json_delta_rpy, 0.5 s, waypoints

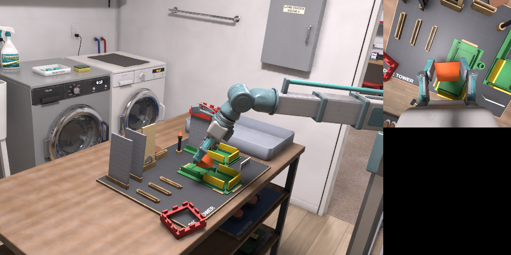R 552 -604 112, 18 -41 -89, -91 -42 0, 54. Base. Camera 1447 -46 609, -77 -52 -36, -59 80 10

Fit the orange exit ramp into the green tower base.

{"arm": {"position": {"x": -48.6, "y": -47.9, "z": -34.2}, "rotation": {"roll": -3.7, "pitch": -1.6, "yaw": -24.1}, "grip": 0.46}, "base": {"forward": -0.1, "left": 0.0, "turn_left": 0.0}}
